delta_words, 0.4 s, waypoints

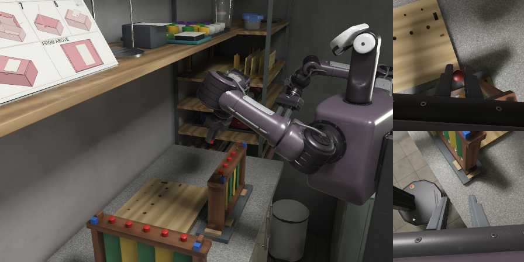R 358 533 1458, -47 79 -40, -65 0 76, 30. L 56 563 1336, -30 91 30, 70 0 71, 17. Base. Camera 828, 0 37 93, 100 0 0

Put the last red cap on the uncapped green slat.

R right 1 L right 89 up 3 near 8 tipaway 0 close 17 B500500500
